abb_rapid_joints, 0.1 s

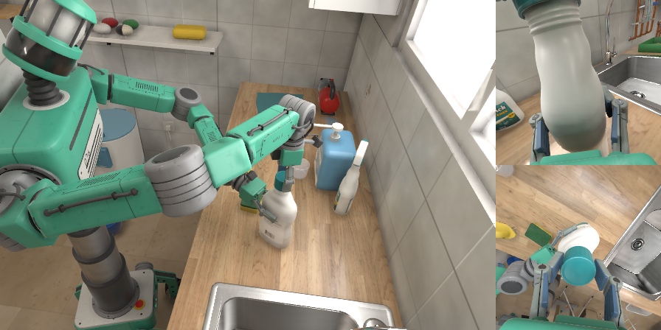R joints 114 16 65 65 -62 -85 -136, 626 -159 261, 0 0 -100, -3 -100 0, 49. L joints 73 8 83 80 -23 25 102, 628 -164 137, 64 -76 -14, -76 -65 0, 64. Torso joints 420. Base. Camera 381 -772 875, 17 74 -66, 98 -18 5
T_ROB_R: MoveAbsJ [114.0,16.3,65.5,64.8,-62.1,-85.3,-136.2], vmax, fine, tool0;
T_ROB_R: g_MoveTo 48.6;
T_ROB_L: MoveAbsJ [72.9,7.9,82.7,79.7,-22.6,24.8,101.7], vmax, fine, tool0;
T_ROB_L: g_MoveTo 64.2;
Set_torso [420.2];
Set_base [0.0,0.0,0.0];

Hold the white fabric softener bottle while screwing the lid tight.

T_ROB_R: MoveAbsJ [113.3,16.5,64.6,65.4,-61.8,-83.5,-132.5], vmax, fine, tool0;
T_ROB_R: g_MoveTo 39.3;
T_ROB_L: MoveAbsJ [73.0,7.8,82.7,79.5,-22.6,24.7,101.7], vmax, fine, tool0;
T_ROB_L: g_MoveTo 54.5;
